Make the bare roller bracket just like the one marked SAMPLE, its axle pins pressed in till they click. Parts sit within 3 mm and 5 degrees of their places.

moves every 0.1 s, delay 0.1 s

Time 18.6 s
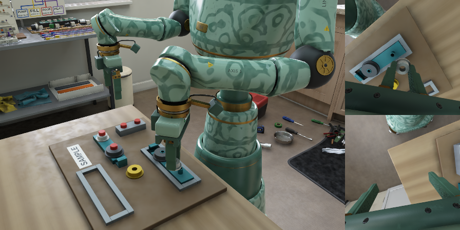C528 R452605482500600500543500410110e509558527 L504607390499600500478500403026e575555402

L507513511500493500500
L503508504
hold
hold
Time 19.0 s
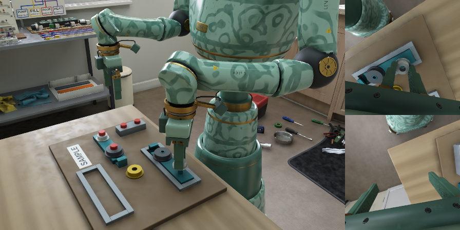C528 R452605482500600500543500410110e509558527 L506611393499600500484500401026e577556405

hold
L500503500
L501507500501500500500
L501508500
L501507500
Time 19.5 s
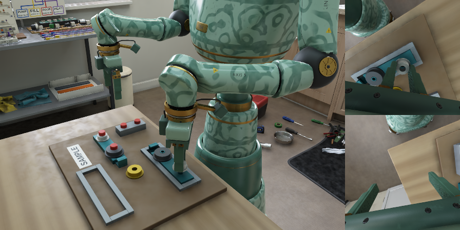C528 R452605482500600500543500410110e509558527 L506613393499600501484501401026e577556405

hold
hold
hold
L501504501
L501507500
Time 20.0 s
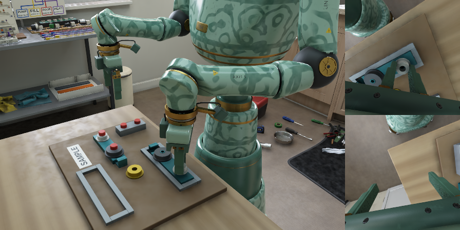C528 R452605482500600500543500410110e509558527 L506614393499600501484501401026e577556405

L500506500
hold
hold
hold
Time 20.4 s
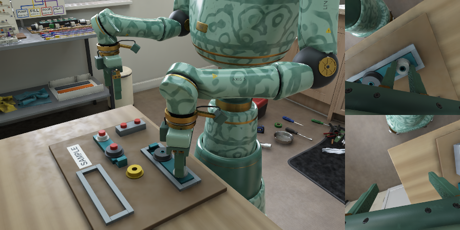C528 R452605482500600500543500410110e509558527 L506616393499600501484501401026e577556405

L501499500500500500516
hold
L500500500
hold
hold
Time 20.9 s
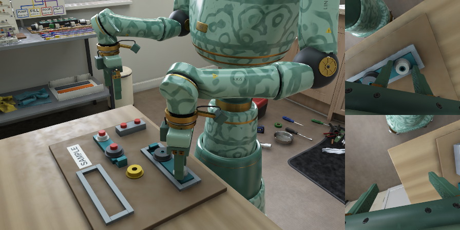C528 R452605482500600500543500410110e509558527 L506616393499600501484501401042e577556405

hold
L498487503
L494477508
L483478521
L473486535
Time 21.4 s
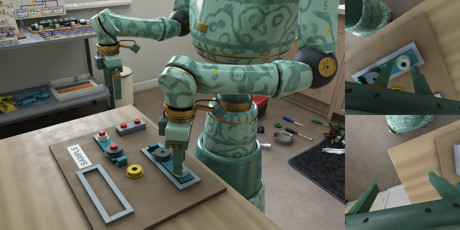C528 R452605482500600500543500410110e509558527 L504610395499600501484501401042e575556406

L466493544
L465497546
L465499545
L465500545
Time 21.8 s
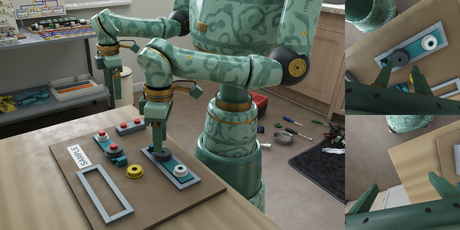C528 R452605482500600500543500410110e509558527 L488608415500600501484501401042e561558416

L464500546
L464499546
L466499543
L469500539
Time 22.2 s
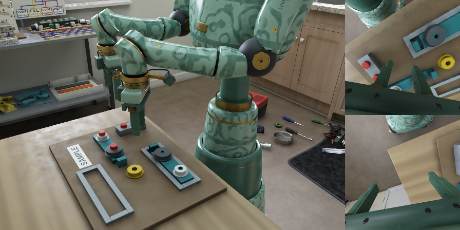C528 R452605482500600500543500410110e509558527 L475608431500600501484501401042e545555426

L476501531
L484502521
L492502511
hold
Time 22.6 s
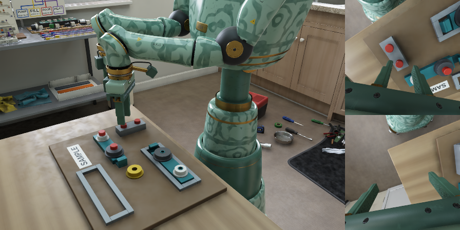C528 R452605482500600500543500410110e509558527 L466608443500600501484501401042e537551431

hold
hold
hold
hold
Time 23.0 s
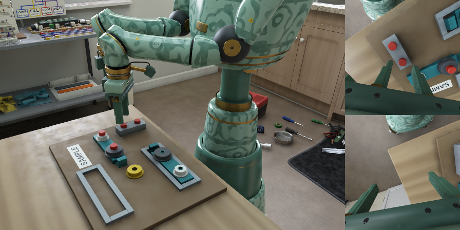C528 R452605482500600500543500410110e509558527 L466609443499600501484501401042e537551431

hold
L501500500
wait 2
L500500500
hold
L500504500500500500491
L501511500
L501514500
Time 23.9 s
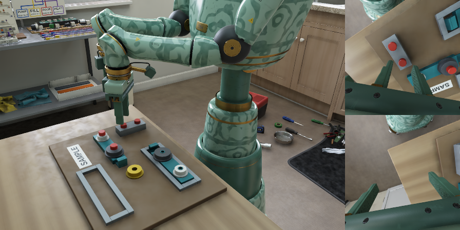C528 R452605482500600500543500410110e509558527 L466610443499600501484501401033e537551430

L501512500
L501507499
hold
L500501500
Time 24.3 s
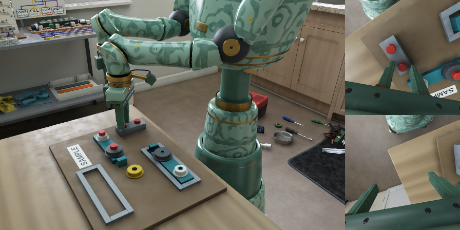C528 R452605482500600500543500410110e509558527 L466614443500600501484501401033e537551430

L500500501
hold
hold
L500500500500500500467
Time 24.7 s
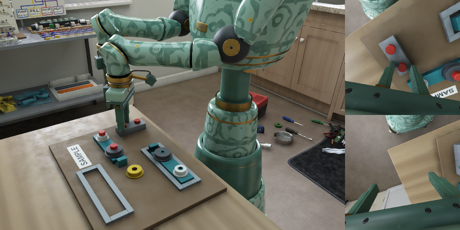C528 R452605482500600500543500410110e509558527 L466614443499600501484501401033e537551430

hold
hold
hold
L501498500
L501491500
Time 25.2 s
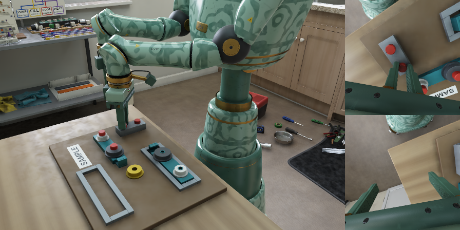C528 R452605482500600500543500410110e509558527 L466615443500600501484501401017e537551430

L500484500
L500478500
L503476497
L513480486
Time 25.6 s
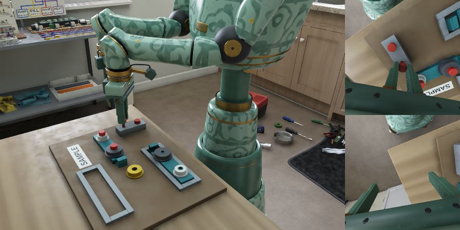C528 R452605482500600500543500410110e509558527 L466607443499600501484501401017e538552431

L524486473
L532493464
L534498461e531511482
L534500461e531509480
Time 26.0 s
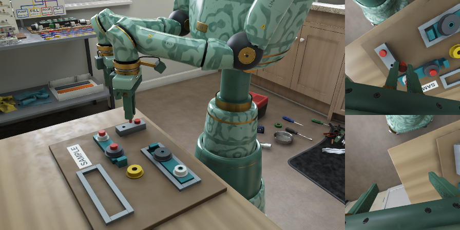C528 R452605482500600500543500410110e509558527 L478602430499600501484501401017e550556427

L534501461
L532500464
L529500467
L522500474
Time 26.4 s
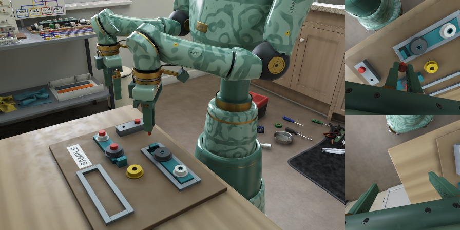C528 R452605482500600500543500410110e509558527 L491602415499600501484501401017e562559420

L516501481
L509501490
hold
hold
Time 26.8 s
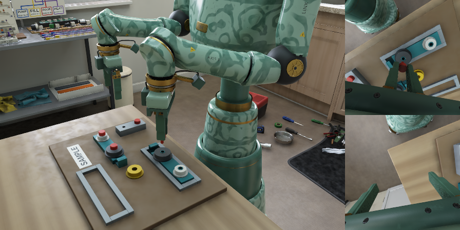C528 R452605482500600500543500410110e509558527 L495603410499600501484501401017e567559417

hold
hold
L500508500
L500515500
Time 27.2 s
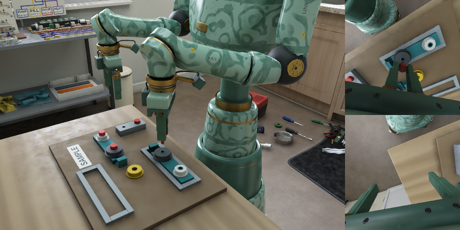C528 R452605482500600500543500410110e509558527 L495604410500600501484501401017e567559417

L500516500
L500512499500500501500
L500510500
L501510500
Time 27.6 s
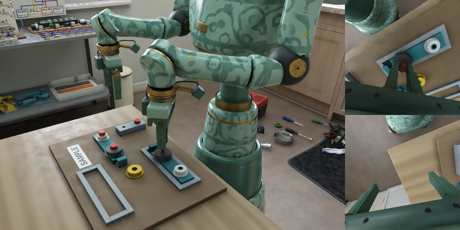C528 R452605482500600500543500410110e509558527 L495610410499600501484501401017e568559415

L500511500
L500513500
L500511500
L501510500
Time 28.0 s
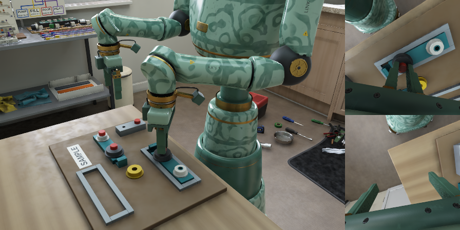C528 R452605482500600499543500410110e509558527 L495613410499600501484501401017e568558414

L501507500
hold
L501504500
L501501500
L501497500
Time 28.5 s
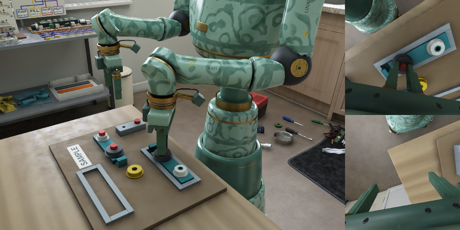C528 R452605482500600500543500410110e509558527 L495613410499600501484501401017e568558414

L501495501
L500495501
hold
hold
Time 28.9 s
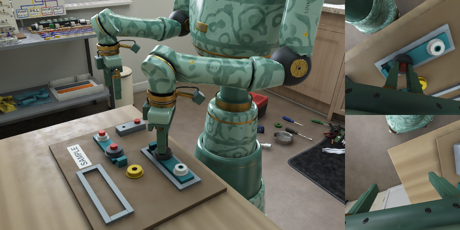C528 R452605482500600500543500410110e509558527 L495612410499600501484501401017e568559415

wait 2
L500502500
L500504500
L501503500
L501501500
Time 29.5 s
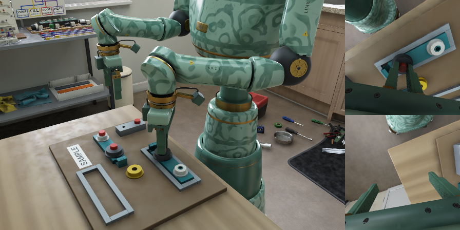C528 R452605482500600500543500410110e509558527 L495613410499600501484501401017e568558415

hold
hold
L500500500500500500516
hold
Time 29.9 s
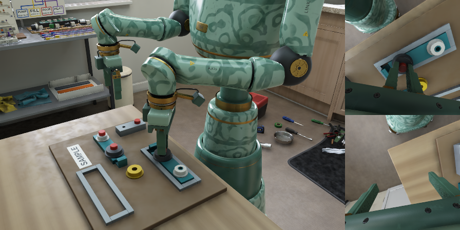C528 R452605482500600500543500410110e509558527 L495613410499600501484501401032e568558414

hold
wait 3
L499491503
L496483509
L490485522
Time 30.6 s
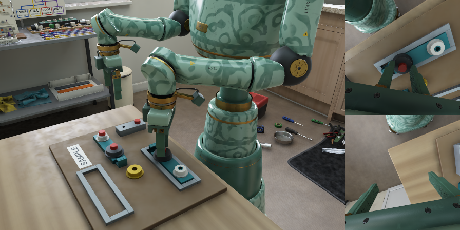C528 R452605482500600500543500410110e509558527 L495611410499600501484501401033e567559416

L483492534
L479496542
L478498545500500499500
L478500545
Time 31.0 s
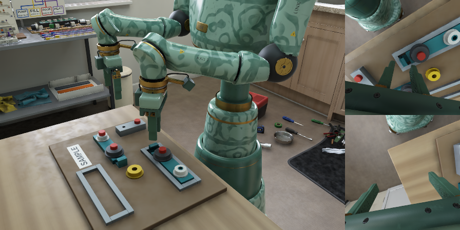C528 R452605482500600500543500410110e509558527 L486608427499600501484501401033e559559425

L478500545
L480499542e478494515
L482499537e478493506
L486501527e482493501
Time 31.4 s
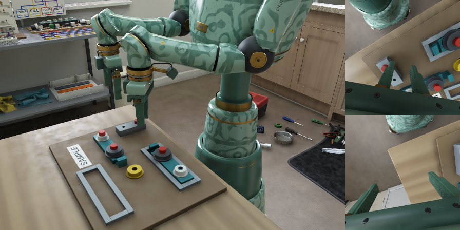C528 R452605482500600500543500410110e509558527 L479608443500600501484501401033e549556432

L491503519e487495499
L496503510e493497498
L499501503500500500500e498499498
hold
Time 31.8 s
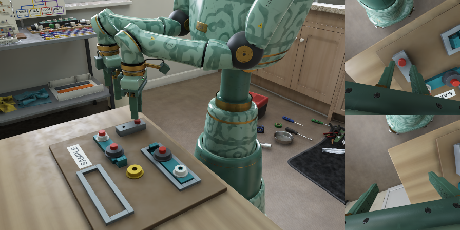C528 R452605482500600500543500410110e509558527 L475609450500600501484501401033e545555431

hold
L501507500
L501514500
L501515500
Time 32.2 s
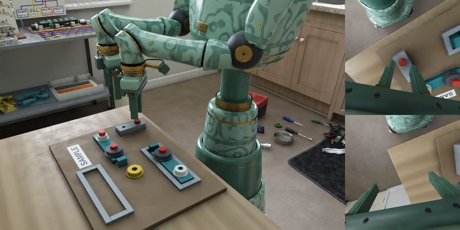C528 R452605482500600500543500410110e509558527 L475612449500600501484501401033e545555431

L500510500
hold
L500501500
hold
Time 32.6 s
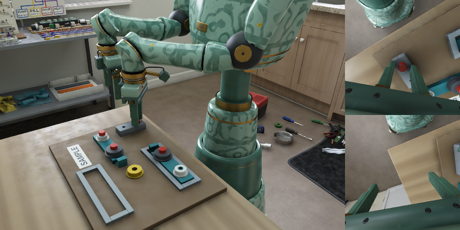C528 R452605482500600500543500410110e509558527 L475614449500600501484501401033e545555430

L501500500
L501499500500500500467
hold
L500500500
hold
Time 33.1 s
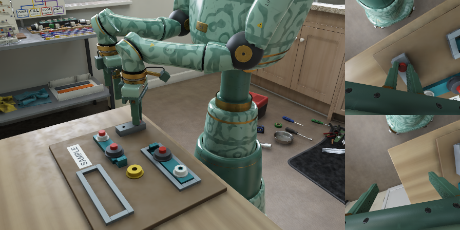C528 R452605482500600500543500410110e509558527 L475614449500600501484501401017e545555430

L500499500
L500492500
L500484500
L501476499
L504473494
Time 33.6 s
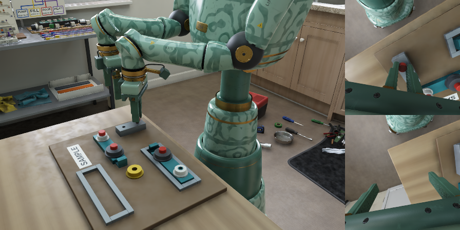C528 R452605482500600500543500410110e509558527 L475610449500600501484501401017e546555431

L512479478500500500500
L521488462
L527495452e527508475
L528499449
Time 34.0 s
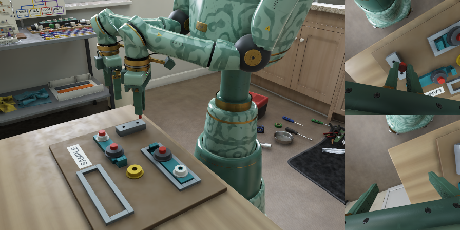C528 R452605482500600500543500410110e509558527 L483602436499600501484501401017e554558427

L528500448
L528500449
L528500449
L528500449
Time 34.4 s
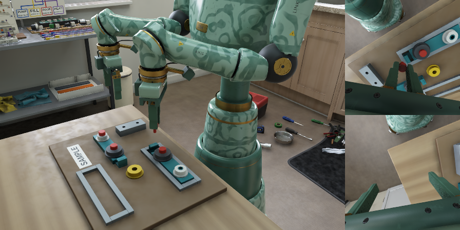C528 R452605482500600500543500410110e509558527 L494602415499600501483501401017e566558415

L527500451
L524500456
L519500465
L513500475
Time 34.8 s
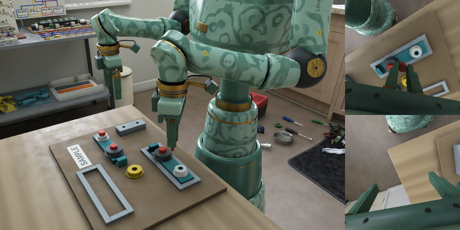C528 R452605482500600500543500410110e509558527 L504602398499600501483501401017e576556405

L508500487
L503500495
hold
hold
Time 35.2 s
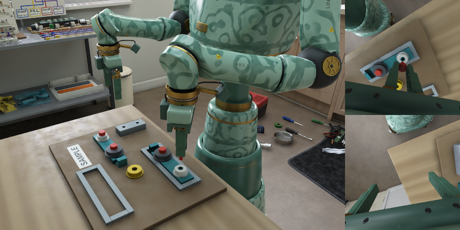C528 R452605482500600500543500410110e509558527 L506602393500600501483501401017e578555403

L500508500
L500516500
L500517500
L500512500
